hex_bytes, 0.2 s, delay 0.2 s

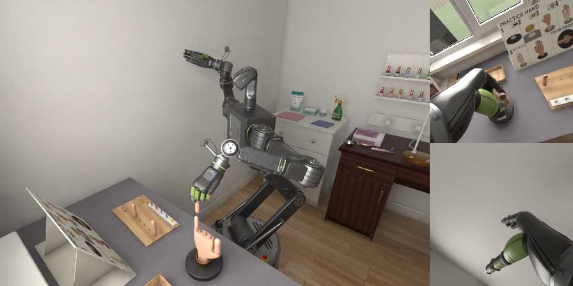R -131 116 1457, -74 -27 -61, -60 -14 79, 96, tips 15 -12 123, 21 106 124, 4 106 125, -13 107 122, -28 104 102. L -60 560 723, -23 97 11, 58 4 82, 4, tips 15 -33 124, 17 -59 125, 6 -45 63, -10 -43 56, -22 -42 51. Base. Camera 789, 0 42 91, 100 -1 0

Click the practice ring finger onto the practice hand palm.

8008008008008008000008008008008008008008008008008008008008008008007207137D3800800800FFF7F482780D7F47CD80D800800800800800800800800800800800800
